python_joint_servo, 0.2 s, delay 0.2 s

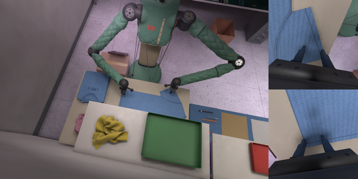R joints 32 42 -52 114 -129 98 -35, 629 -196 19, -1 0 -100, 100 0 -1, 50. L joints 76 62 -114 127 -119 67 -18, 518 285 19, 0 0 -100, -100 1 0, 50. Torso joints 739. Camera 1159 -47 1434, -38 -3 -93, -18 98 4
right.servo_j([0.556, 0.739, -0.907, 1.990, -2.256, 1.712, -0.618])
right.gripper.move(0.050)
left.servo_j([1.334, 1.078, -1.987, 2.213, -2.072, 1.162, -0.311])
left.gripper.move(0.050)
torso.move(0.739)

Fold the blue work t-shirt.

right.servo_j([0.553, 0.737, -0.912, 1.980, -2.262, 1.702, -0.623])
left.servo_j([1.325, 1.073, -1.988, 2.203, -2.079, 1.155, -0.310])
